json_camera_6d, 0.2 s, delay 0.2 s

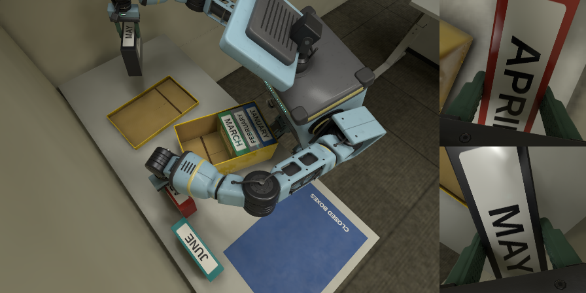R -383 -476 1033, -11 47 88, -98 6 -16, 59. L -182 144 919, -1 46 89, -79 54 -30, 59. Base. Camera 1022, 1 -46 -89
{"right": {"position": [-0.383, -0.476, 1.033], "rotation": [0.131, 0.882, -0.452, -0.985, 0.065, -0.160], "gripper": 0.059}, "left": {"position": [-0.182, 0.144, 0.919], "rotation": [0.618, 0.701, -0.356, -0.786, 0.542, -0.297], "gripper": 0.059}, "base": [0.000, 0.000, 0.000]}

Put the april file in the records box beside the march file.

{"right": {"position": [-0.382, -0.477, 1.031], "rotation": [0.131, 0.882, -0.452, -0.985, 0.064, -0.161], "gripper": 0.045}, "left": {"position": [-0.181, 0.109, 0.850], "rotation": [0.618, 0.702, -0.355, -0.786, 0.541, -0.299], "gripper": 0.045}, "base": [0.000, 0.000, 0.000]}
